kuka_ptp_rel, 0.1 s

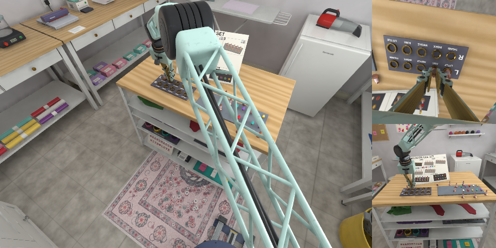R joints -50 70 49 -14 53 58, 790 814 52, 24 0 -97, 0 100 0, 11. Torso joints 216. Camera 43 248 777, 52 31 -80, 51 -86 0

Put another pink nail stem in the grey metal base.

PTP_REL {A1 -0.01, A2 -0.04, A3 0.20, A4 -0.07, A5 -0.25, A6 0.10}
GRIP(26.7)
